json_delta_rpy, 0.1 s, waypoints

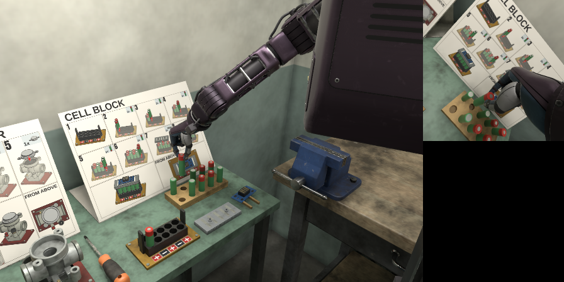R 476 -325 942, 0 0 -100, 97 -22 0, 7, tips 12 24 104, 13 50 106, 5 37 56, -8 34 51, -18 34 45. Camera 79 393 1415, 35 -81 -47, -92 -40 2

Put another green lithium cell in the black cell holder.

{"arm": {"position": {"x": 3.3, "y": 67.0, "z": 20.0}, "rotation": {"roll": 0.2, "pitch": 0.2, "yaw": 11.3}, "grip": 0.00, "thumb": {"thumb_x": 0.9, "thumb_y": 7.6, "thumb_z": -1.9}, "index": {"index_x": 1.0, "index_y": -7.6, "index_z": -2.2}, "middle": {"middle_x": -0.1, "middle_y": -0.2, "middle_z": 0.3}, "ring": {"ring_x": 0.0, "ring_y": 1.0, "ring_z": -1.0}, "little": {"little_x": 0.3, "little_y": 0.1, "little_z": -0.1}}}
